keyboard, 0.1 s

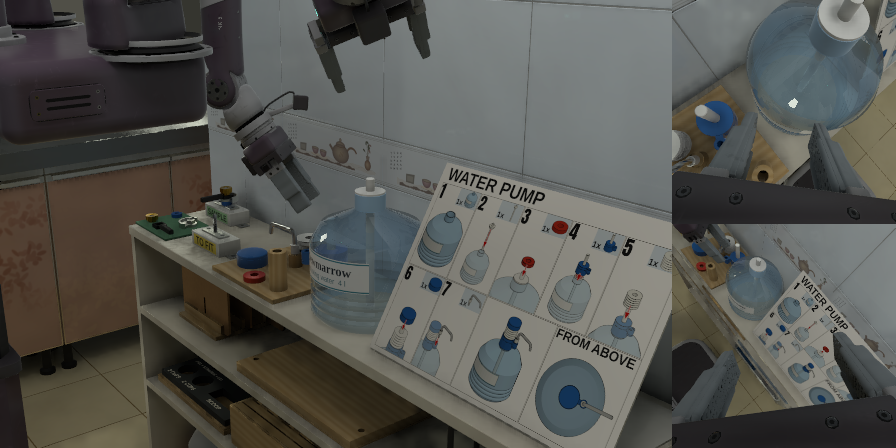R 48 131 1012, 22 73 64, 93 -36 8, 94. L -55 403 1386, 58 81 -12, -20 0 -98, 52. Base. Camera 583, 0 31 95, 100 1 0

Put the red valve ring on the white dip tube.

L> a14 f14 w8 q1
